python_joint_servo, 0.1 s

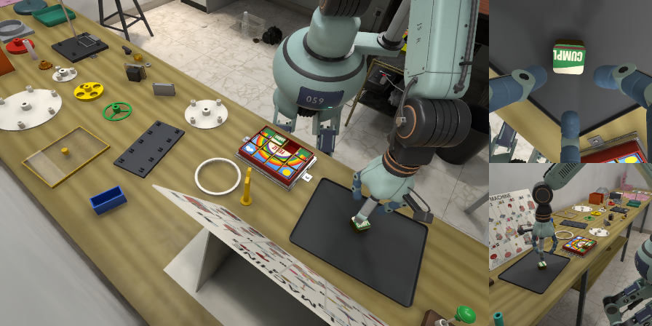R joints -6 33 94 -1 43 101, 505 52 77, -1 0 -100, -7 -100 0, 45, tips 0 -31 147, 26 15 147, -27 15 146. Torso joints 222. Base. Camera 850 -203 609, -63 -3 -78, -10 99 4
arm.servo_j([-0.097, 0.571, 1.649, -0.021, 0.757, 1.755])
arm.gripper.move(0.045)
arm.move_thumb(0.000, -0.031, 0.147)
arm.move_index(0.026, 0.015, 0.147)
arm.move_middle(-0.027, 0.015, 0.146)
torso.move(0.222)
base.move(0.000, 0.000, 0.000)

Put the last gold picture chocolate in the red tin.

arm.servo_j([-0.111, 0.611, 1.619, -0.030, 0.740, 1.827])
